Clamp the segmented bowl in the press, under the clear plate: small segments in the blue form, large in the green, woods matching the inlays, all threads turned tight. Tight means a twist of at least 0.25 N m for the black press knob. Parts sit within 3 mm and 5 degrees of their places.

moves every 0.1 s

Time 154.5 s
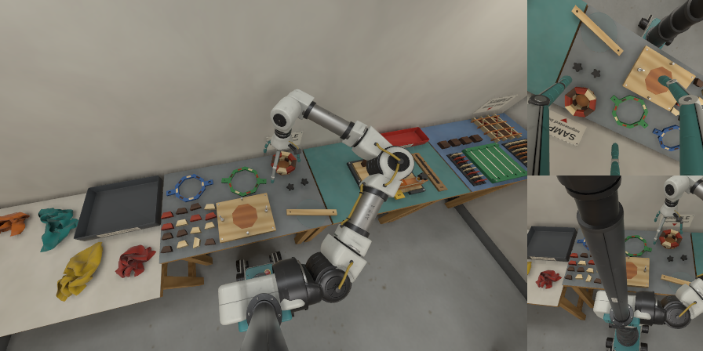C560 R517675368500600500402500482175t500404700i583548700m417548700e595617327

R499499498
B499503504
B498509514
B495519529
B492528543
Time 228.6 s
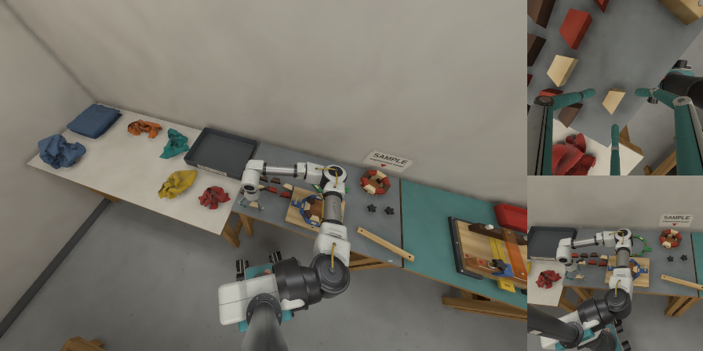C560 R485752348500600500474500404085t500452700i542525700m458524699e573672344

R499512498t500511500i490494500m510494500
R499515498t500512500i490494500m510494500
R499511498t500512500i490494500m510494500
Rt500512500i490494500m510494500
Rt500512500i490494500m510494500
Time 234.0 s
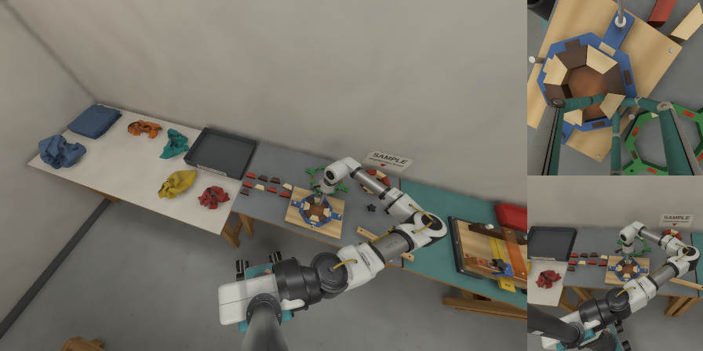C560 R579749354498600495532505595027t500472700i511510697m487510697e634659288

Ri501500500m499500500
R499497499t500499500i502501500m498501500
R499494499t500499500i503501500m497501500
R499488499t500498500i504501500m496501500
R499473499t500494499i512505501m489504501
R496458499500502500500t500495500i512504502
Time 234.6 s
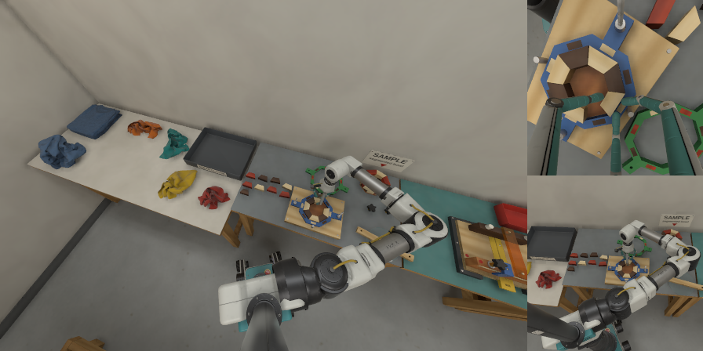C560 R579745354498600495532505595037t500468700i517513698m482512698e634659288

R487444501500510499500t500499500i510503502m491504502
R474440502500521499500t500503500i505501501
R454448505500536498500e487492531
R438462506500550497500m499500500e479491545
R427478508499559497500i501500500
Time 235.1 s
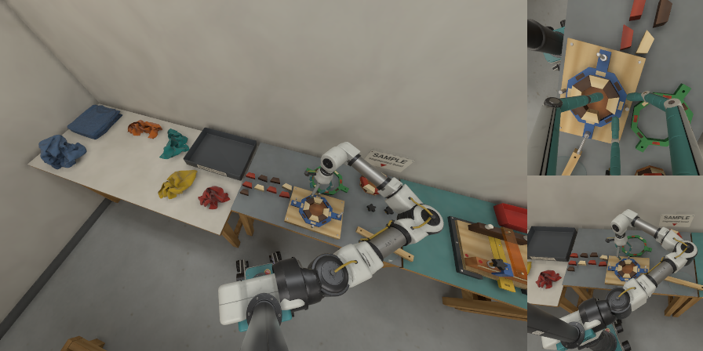C560 R566724356498600496564504577051t500468700i527516699m473516699e630656297

R423489508499563497500
R421495509500565498500
R420498508501566498500
R419499509501567498500e450498553
R419499509501568498500e446497550
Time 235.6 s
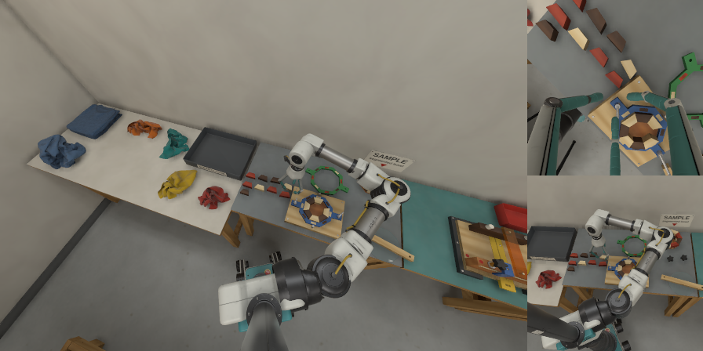C560 R533721360499600497600501493051t500468699i527516700m473516699e612654322

R419500509501568499500e442496546
R418502508501568499500
R418511508501568499500
R419522508501568499500
R420537509501567499500
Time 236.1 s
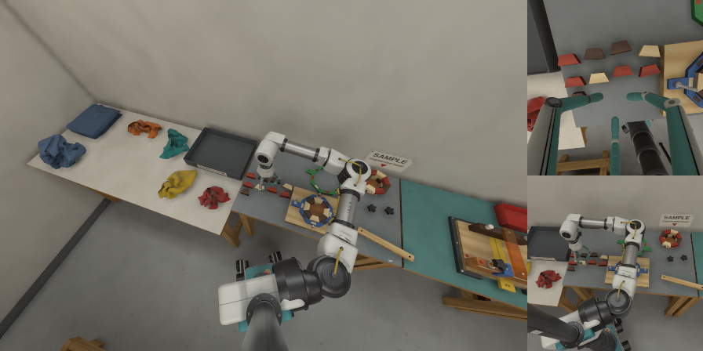C560 R502724364500600498556499417051t500468699i527516700m473516699e584655342

R422548509501565500500
R432554507502557500500
R446554505502546500500
R466544502502530500500e467520504
R482532500501516501500
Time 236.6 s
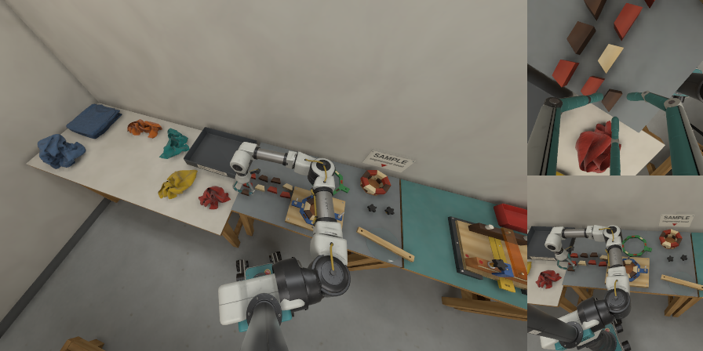C560 R473746368501600499472500404051t500468699i527516700m473516699e559665348

R493517500
R498508499
hold
hold
hold
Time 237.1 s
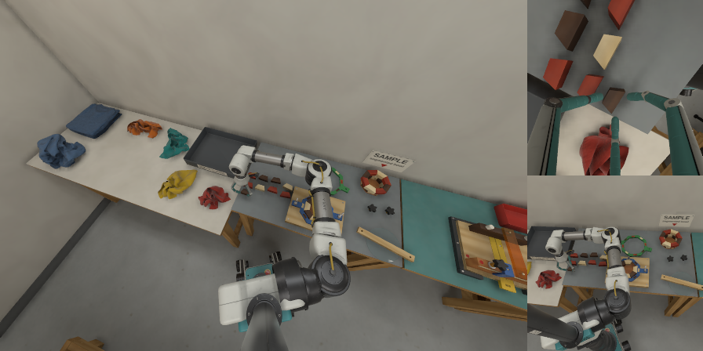C560 R471751368500600500467500406051t500468699i527516700m473516699e557667348

R500508499
R500515499
R501515499
hold
hold
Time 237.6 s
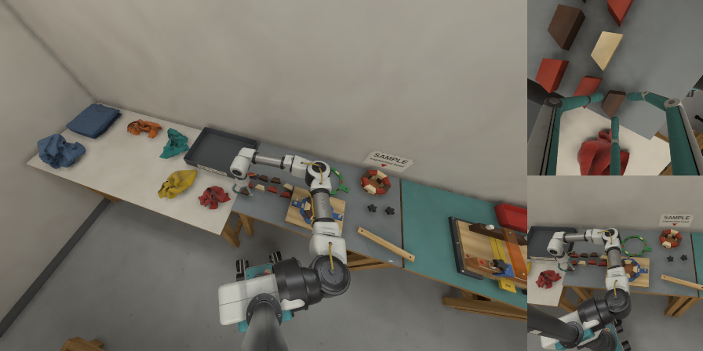C560 R471755368500600500467500406051t500468699i527516700m473516699e557669348

hold
hold
R499499499t500506500i495497500m504497500
Rt500511500i490494500m509494500
Rt500512500i490494500m510494500
Rt500503499i496497499m505497499
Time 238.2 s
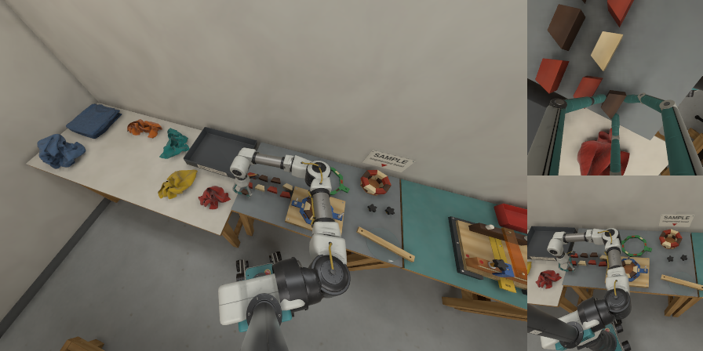C560 R471755369500600500467500406037t500474700i520513700m480513700e557669348

Rt500508496i493493496m508494496
Rt500513495i488489494m512490494
R499496499t500514496m510490496
R499490499t500517496i490490497m508490498
R500474499t500515496i495490498m504489498
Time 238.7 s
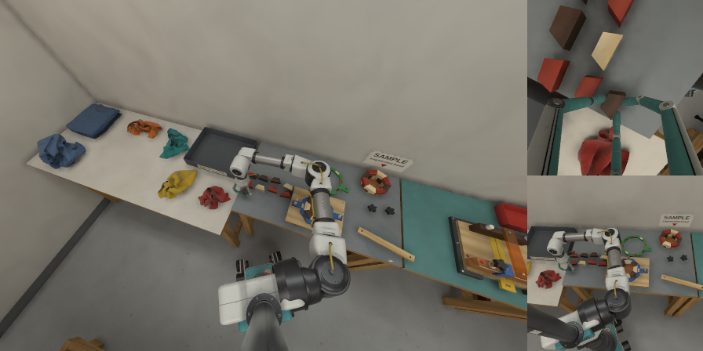C560 R471754369500600500467500406029t500474699i514512697m485512698e557668348

R502459498500498500500i496489498m504488498
R511443496500493500500
R524435494500486500500i497488497m504488497
R544434491500475499500
R560439487500466499500i498487497m503488497
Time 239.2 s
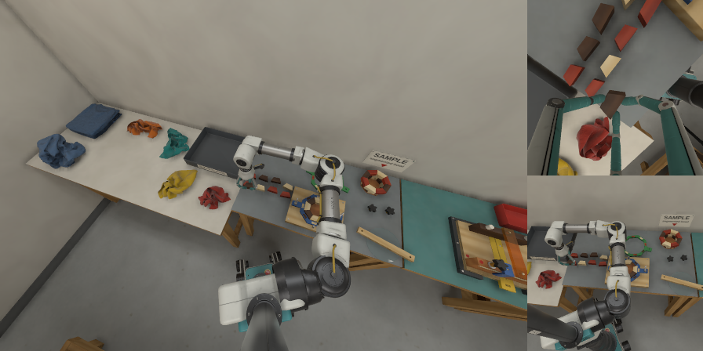C560 R482730367500600500486500401029t500473699i514511697m485511698e566658347

R572455484500459499500i498488498m502488498
R577471483500456500500i490492496m510492496
R579486483499455499500
R578493484499454499500
R578497484499454499500e569500455
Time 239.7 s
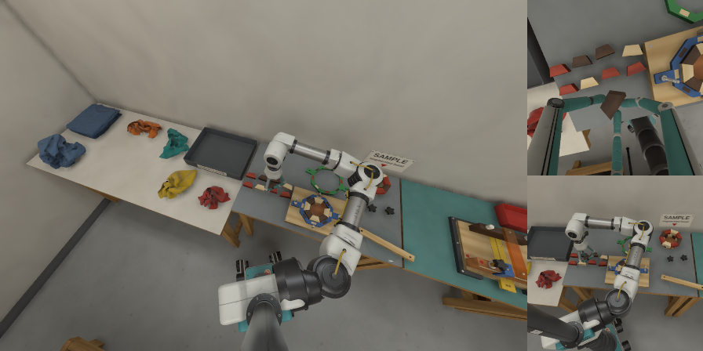C560 R514720360499600500549501413026t500474699i511511697m489512697e596653335

R578499483500454499500
R578499483500454499500
R578499483500454499500
R578499483500454499500
R578499483500454499500
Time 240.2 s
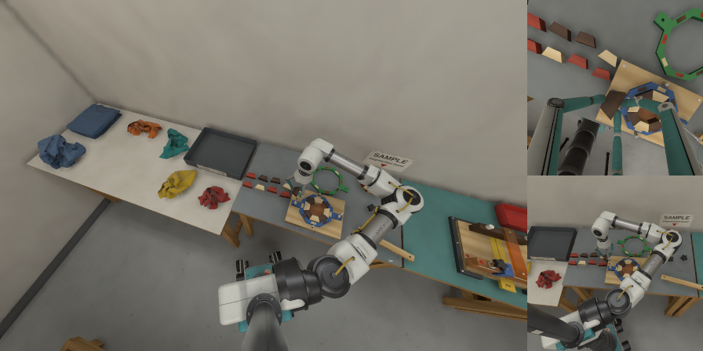C560 R548720353500600501593501463026t500474699i511511696m489512697e622654311

R578501483500454499500
R578505483500454499500
R576518484499455499500
R571531485499458499500i495491497m505490497
R558542488500466499500
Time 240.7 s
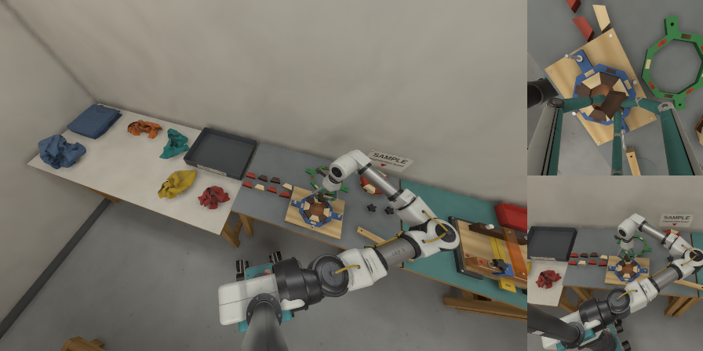C560 R580727347500600500596500527026t500474699i511511696m489511697e636655282

R542546491500475499500i494491497m506491497
R523539494500485499500
R510527497
R502513498
R499505499
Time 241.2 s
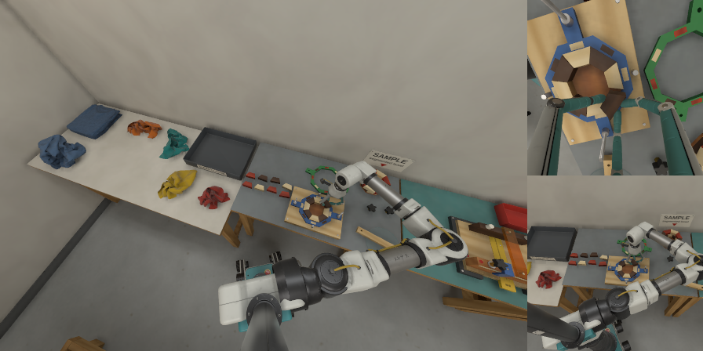C560 R589741345500600500590500544026t500474699i510511696m489511697e638656273

hold
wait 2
R499498498
R499499499500500501500
R500500500499500502500
R500504501498500503500
